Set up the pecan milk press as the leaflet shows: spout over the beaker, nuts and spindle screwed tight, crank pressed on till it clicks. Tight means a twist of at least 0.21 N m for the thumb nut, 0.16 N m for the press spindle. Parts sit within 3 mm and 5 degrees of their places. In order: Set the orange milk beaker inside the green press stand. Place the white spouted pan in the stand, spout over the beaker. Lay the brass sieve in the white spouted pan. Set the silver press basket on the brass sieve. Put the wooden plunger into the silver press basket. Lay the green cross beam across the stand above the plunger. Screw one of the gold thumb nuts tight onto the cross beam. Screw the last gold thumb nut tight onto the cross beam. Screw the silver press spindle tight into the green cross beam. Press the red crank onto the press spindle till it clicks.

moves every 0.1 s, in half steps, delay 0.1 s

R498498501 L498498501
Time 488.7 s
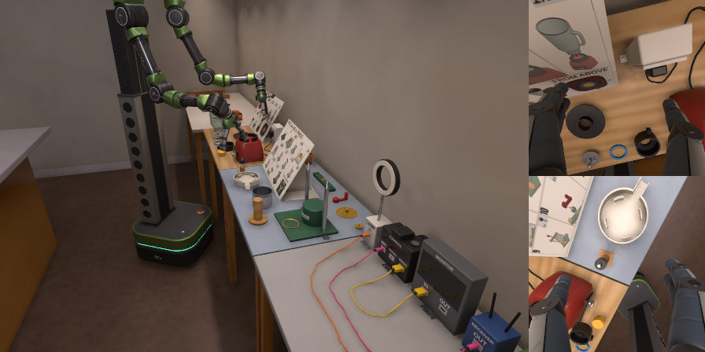C526 R460642642512599500428509431126t500425646i512574647m488574647e365583674 L498641778514599496496497400126t500575645i512426647m488426647e404582798

Lt500502499i500498499m500498499
Lt500510495i500490495m500490495
Lt500520488i500480489m500480489
Lt500523484i500476485m500476485
Lt500518486i500481486m500481486
hold
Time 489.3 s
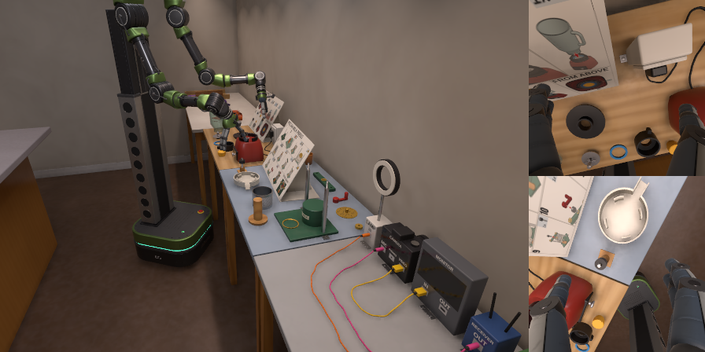C526 R460642642512599500428509431126t500425646i512574647m488574647e365583674 L498641778514599496496497400126t500599630i512402633m488402633e404582798

hold
hold
R494498496 L498494501t500499500i500501501m500501501
R485492476497508497500 L496466501501500496500t500490507i500510506m500510506
R469484450495514491500 L496432499500502489500t500487509i500513508m500513508
R451474424491522488500 L494398500501504480500t500488509i500512508m500512508
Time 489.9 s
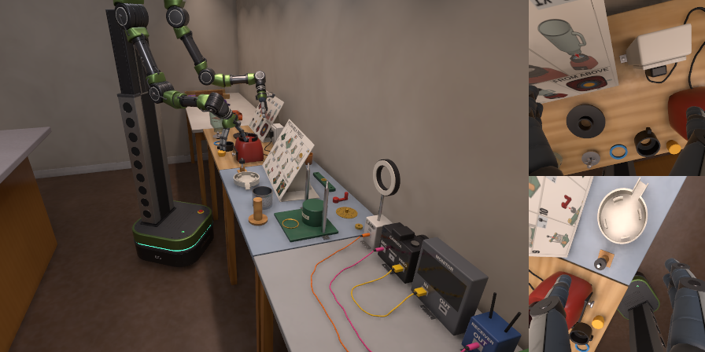C526 R458641639514599498426509433126t500425646i512574647m488574647e364584674 L498637778516599496496497400126t500593634i512407634m488407634e403583798

R437466408488528485500 L494374500500506470500t500489508i500511507m500511507
R426462402486532486500 L492362501500506464500t500487508i500513508m500513508
R419458402486532486500 L492358501500506460500t500486507i500513508m500513508
R414456406484532487500 L494362500500506460500t500487504i500511506m500511506
R411454409484532487500 L494368502499506462500t500489502i500511503m500511503
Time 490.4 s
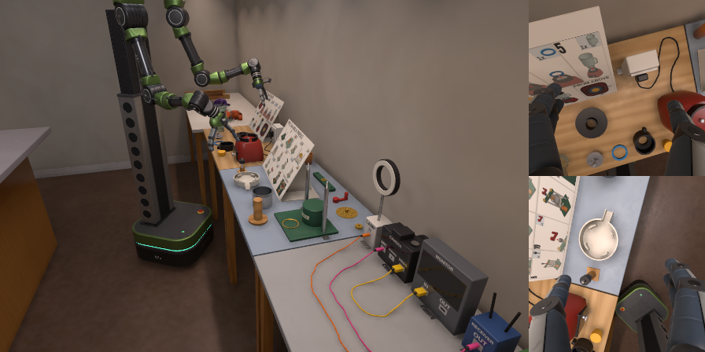C526 R446634621522597488416512447126t500425646i512574647m488574647e353587676 L498613778537593496492499400126t500576645i512423645m488423645e395586798

R406452417483532487500 L496380501500504470500t500487500i500511501m500511501
R403448421483532487500 L496398501499504481500t500488500i500512500m500512500
R399446428483532487500 L496432501500502489500t500489500i500511500m500511500
R397444433483532489500 L498464501t500488500i500512500m500512500
R398444443483532489500 Lt500490500i500512500m500512500
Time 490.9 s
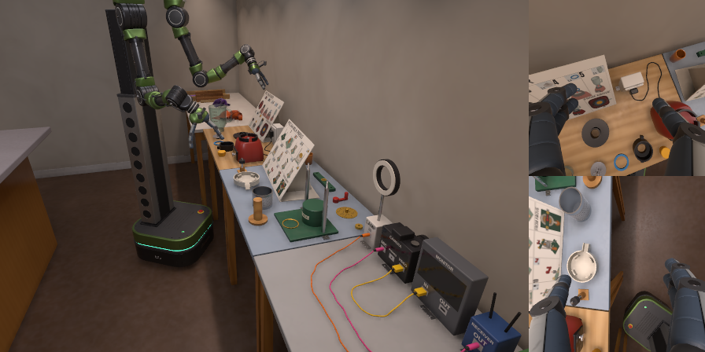C526 R427624604526592471407516466126t500425646i512574647m488574647e343589682 L498592778552585494489500401099t500557646i512441647m488441647e395586798

R401446451484530491500 Lt500496500i500505500m500505500
R411450460485526493500 Lt500497500i500505500m500505500
R423456469485522495500 Lt500497500i500502500m500502500
R448470481490516497500 Lt500486499i500510500m500510500
Lt500496500i500503500m500503500
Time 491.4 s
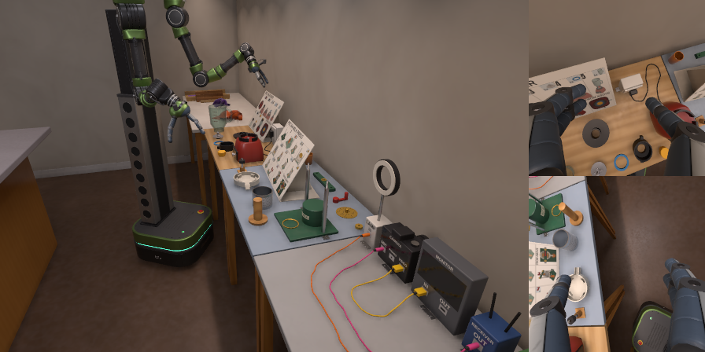C526 R409614594525587457403519482126t500425646i512574647m488574647e337590689 L498591778552585494489500401081t500548646i512450647m488450647e395585798

Lt500503500i500501500m500501500
R496498499 Li500497500m500497500
Lt500505500i500498500m500498500
hold
hold
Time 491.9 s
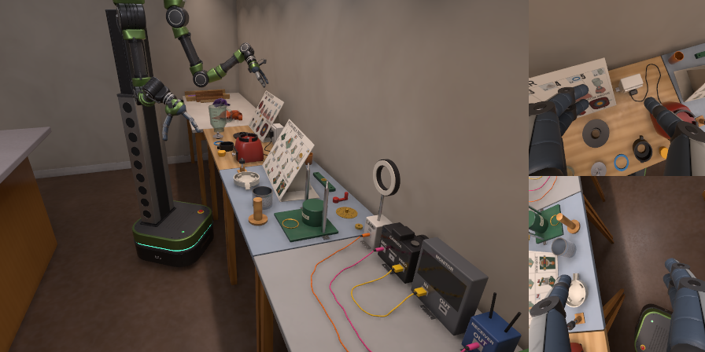C526 R406613593524586455403519484126t500425646i512574647m488574647e337590689 L498591778552585494489500401079t500549646i512452647m488452647e395585798

hold
R496498501 L495498504
hold
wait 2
L498498501
B502497500
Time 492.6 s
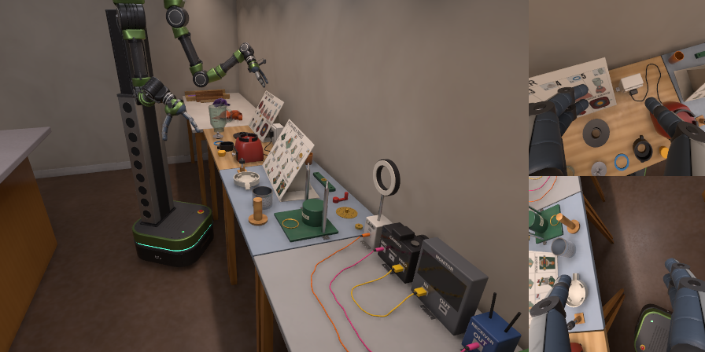C526 R406613593524586455403519484126t500425646i512574647m488574647e337590689 L497591778552585494489500401079t500549646i512452647m488452647e395586798

B505491500
B508483500
R500502494 B511476500
B514470500
R497502492 B517464500
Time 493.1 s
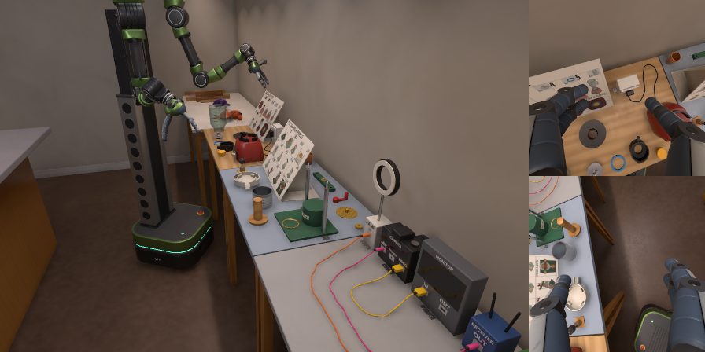C526 R408612583524586455403518484126t500425646i512574647m488574647e339590678 L499591768552585494489500401079t500549646i512452647m488452647e397585787

B520458500
B522453500
B524449500
B526445500
B528442500
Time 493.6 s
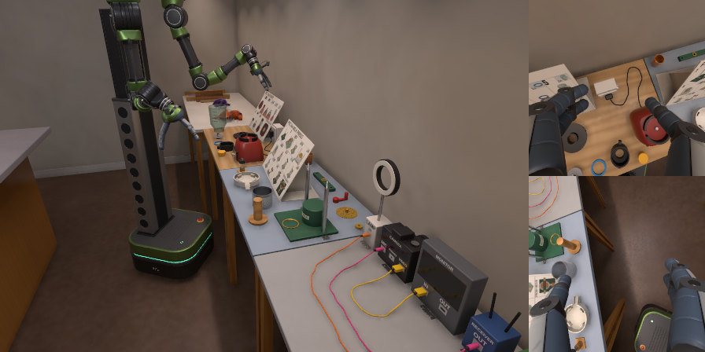C526 R412612558524586455403518484126t500425646i512574647m488574647e343590650 L503591743552585494489500401079t500549646i512452647m488452647e401586759

B530439500
B531437500
B531435500
B531434500
B531435500
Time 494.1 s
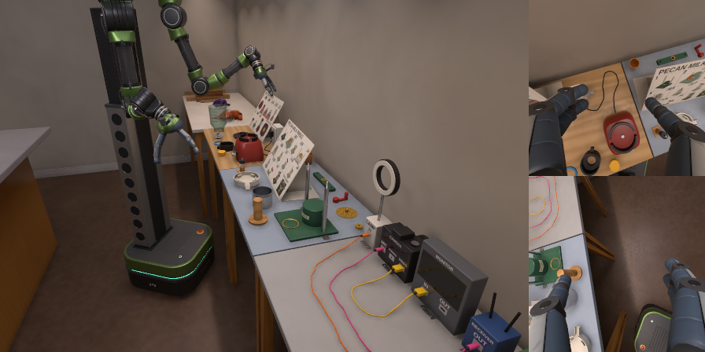C526 R419612517524586455403518484126t500425646i512574647m488574647e349590613 L510591702552585494489500401079t500549646i512452647m488452647e408586722

B531436500
B530437500
B529439500
B527443500
B526447500
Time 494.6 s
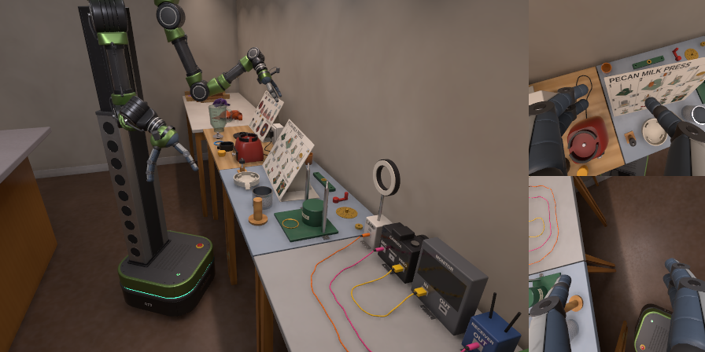C526 R424613484524586456403519484126t500425646i512574647m488574647e355590577 L515591668552585495489500401079t500549646i512452647m488452647e413586685

B524451500
B521455500
B518461500
B516467500
B513473499
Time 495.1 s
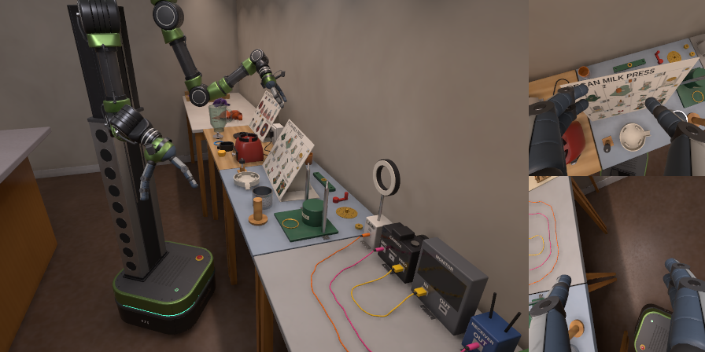C526 R429613457524586456403519484126t500425646i512574647m488574647e359590552 L520591641552585495489500401079t500549646i512452647m488452647e418586660

B510479499
B507486500
B504493501
B503497500
B509497500
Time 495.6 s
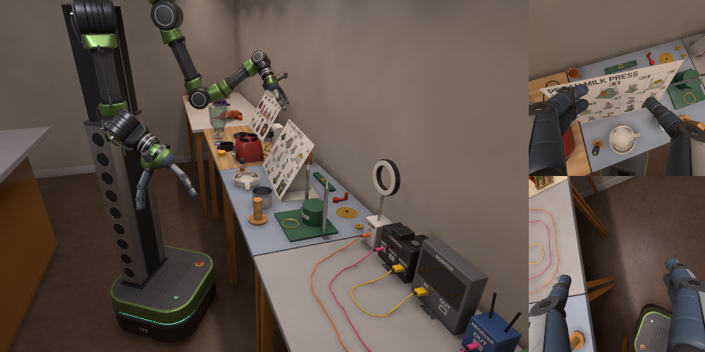C526 R430613448524586456403519484126t500425646i512574647m488574647e361590544 L522591632552585495489500401079t500549646i512452647m488452647e419586653

B520494500
B531491500
R508506493500500500500 B539488500
R509508490 B546486500
B551484500
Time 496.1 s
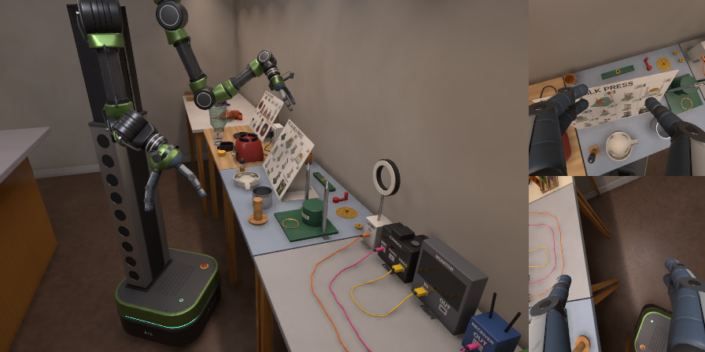C526 R442612441524586455403519484126t500425646i512574647m488574647e376590535 L533591625552585494489500401079t500549646i512452647m488452647e434585643

B554484500
B554484500
B553484500
B551484500
B547486501
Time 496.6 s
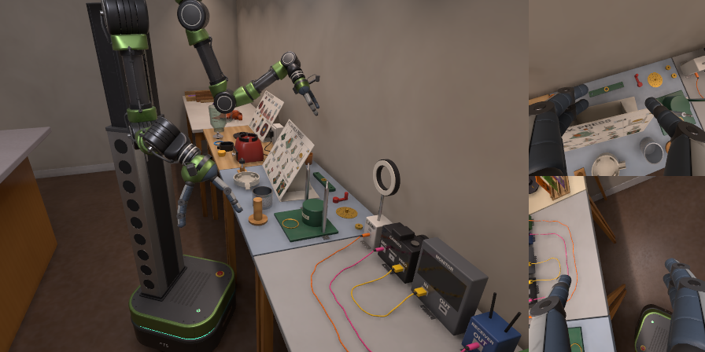C526 R468612424524586455403519484126t500425646i512574647m488574647e401590518 L559591608552585494489500401079t500549646i512452647m488452647e459586627

B540488500
B531490500
B522493500
B513496500
hold
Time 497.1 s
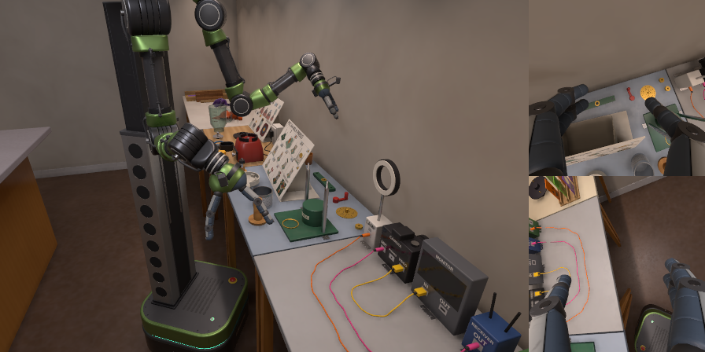C526 R484613413524586455403519484126t500425646i512574647m488574647e414590510 L575591597552585495489500401079t500549646i512452647m488452647e472586618

hold
hold
hold
hold
hold
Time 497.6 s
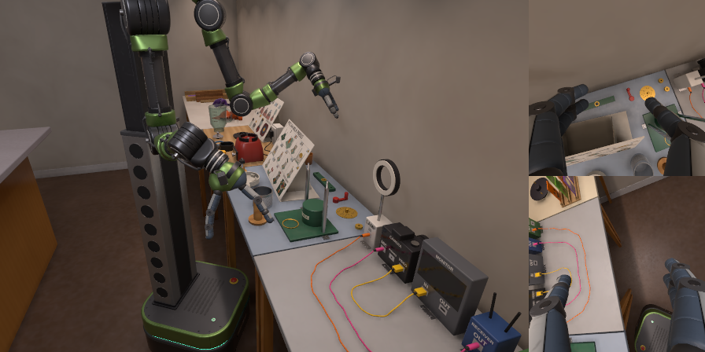C526 R483612414524586455403519484126t500425646i512574647m488574647e414590509 L574591598552585494489500401079t500549646i512452647m488452647e473586618

hold
hold
hold
hold
hold
